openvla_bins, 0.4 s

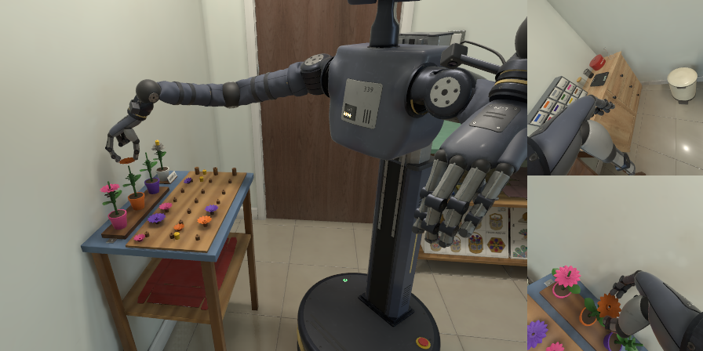R -438 -61 1073, 6 91 41, -100 8 -3, 40, tips 15 20 124, 24 74 125, 6 76 125, -10 43 57, -22 41 51. L 235 44 415, 5 90 43, 85 -26 46, 96, tips 15 12 123, 21 -106 124, 4 -106 125, -13 -107 122, -28 -104 102. Base. Camera 588, -5 -90 -43

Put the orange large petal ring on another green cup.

128 139 132 128 128 127 66 128 128 128 128 128 128 128 128 128 128 128 128 128 128 128 128 128 128 128 128 128 255 128 128 128 128 128 128 128 128 128 128 128 128 128 128 128 128 128 128
